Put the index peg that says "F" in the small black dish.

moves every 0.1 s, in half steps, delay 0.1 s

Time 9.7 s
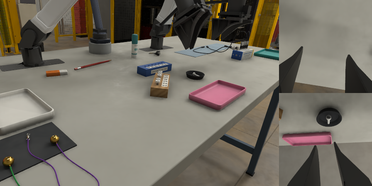C523 R542528418542579456570502571029 L578528457498600499576502565075

R480456502497504498500
R485466502
R489468503498504496500
hold
hold
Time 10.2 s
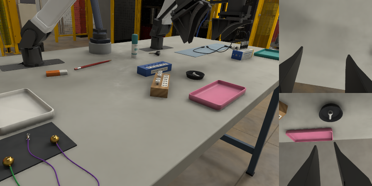C523 R541525418541580456570503571029 L578528457498600499576502565075

hold
hold
hold
hold
hold
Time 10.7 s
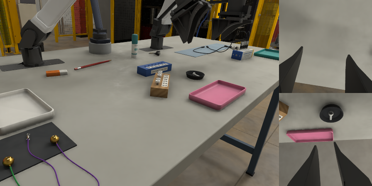C523 R540525418541580456571503571029 L578528457498600499576502565075

done
